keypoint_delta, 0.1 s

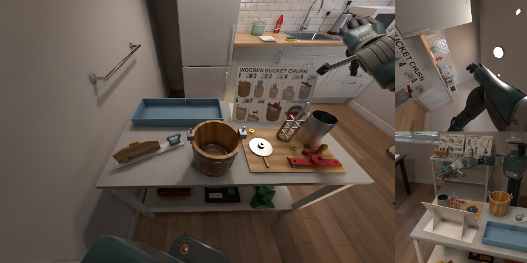R 542 153 533, 65 55 53, -10 -62 78, 96, tips 15 -36 106, 21 129 107, 4 130 108, -13 131 105, -30 123 86. Base. Camera 540, 0 73 68, 100 0 0

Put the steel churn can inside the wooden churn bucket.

R537533502439539453499565469t499500500m500500500r500500500l499501498
